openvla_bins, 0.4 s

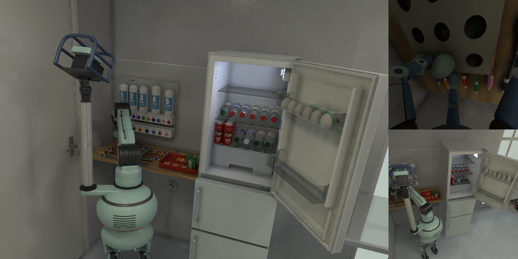R -591 116 2325, -2 80 61, -86 29 -41, 100, tips 0 -54 146, 97 56 127, -7 4 146. Base. Camera 925, 7 -95 -31

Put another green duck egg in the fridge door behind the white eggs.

129 133 130 128 128 128 180 128 128 128 128 128 128 128 128 129 128 128 128
